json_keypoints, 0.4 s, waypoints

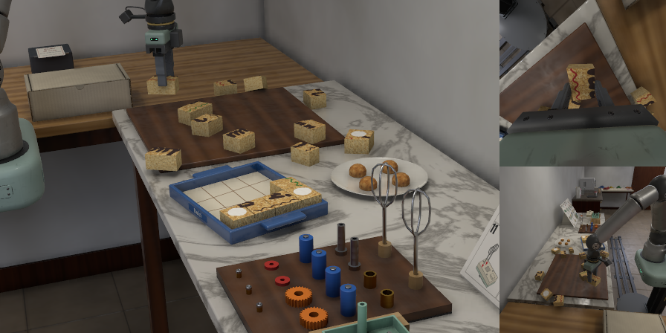R 458 274 899, 0 0 -100, 50 87 0, 45. Base. Camera 112 -1574 1441, 26 89 -38, 95 -30 -5
{"arm": {"points": [457.8, 273.5, 1018.6, 442.1, 245.8, 898.5, 474.2, 302.0, 898.7]}, "base": [0.0, 0.0, 0.000]}

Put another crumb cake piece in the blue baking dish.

{"arm": {"points": [451.2, 130.0, 1018.7, 429.9, 106.5, 898.8, 472.2, 153.4, 898.7]}, "base": [0.0, -0.1, 0.000]}
